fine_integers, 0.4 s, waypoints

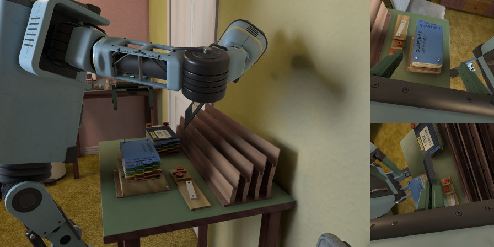R 430 -327 291, -16 56 -81, 74 -48 -48, 2. L 256 -144 225, -38 -64 -67, -86 51 0, 110. Base. Camera -246 -952 470, 64 70 -31, 74 -67 2
43022,-32694,29099,-22738,-10905,-1390,243,25578,-14396,22526,11674,-20483,5171,11000,0,0,0

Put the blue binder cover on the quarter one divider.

35883,-34080,27601,-20257,-6772,-2158,15,25577,-14391,22520,11684,-20475,5186,11000,9,3,0
